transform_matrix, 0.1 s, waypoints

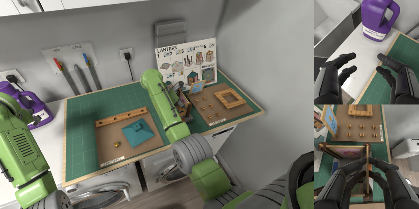R 582 -214 126, 5 -57 -82, -98 -20 8, 0, tips 19 -4 146, 18 9 146, -18 7 146, -18 -6 146. L 531 458 200, 41 40 -82, 70 -71 0, 50, tips 18 33 146, 18 -33 146, -18 -33 147, -18 33 146. Base. Camera 111 -13 711, 65 -12 -75, -17 -98 0
right matrix: 0.208 -0.977 0.049 0.582 -0.794 -0.198 -0.575 -0.214 0.571 0.080 -0.817 0.126; gripper: 0.000; thumb: 0.019 -0.004 0.146; index: 0.018 0.009 0.146; middle: -0.018 0.007 0.146; ring: -0.018 -0.006 0.146
left matrix: 0.582 0.704 0.407 0.531 0.580 -0.710 0.400 0.458 0.570 0.004 -0.821 0.200; gripper: 0.050; thumb: 0.018 0.033 0.146; index: 0.018 -0.033 0.146; middle: -0.018 -0.033 0.147; ring: -0.018 0.033 0.146
base: 0.000 0.000 0.000

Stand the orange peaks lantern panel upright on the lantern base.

right matrix: 0.208 -0.977 0.053 0.582 -0.794 -0.200 -0.573 -0.214 0.571 0.077 -0.817 0.112; thumb: 0.019 0.020 0.130; index: 0.018 -0.029 0.120; middle: -0.018 -0.029 0.121; ring: -0.018 0.030 0.122
left matrix: 0.582 0.704 0.407 0.530 0.580 -0.710 0.399 0.459 0.570 0.004 -0.822 0.200; gripper: 0.049; thumb: 0.019 0.032 0.146; middle: -0.018 -0.032 0.147
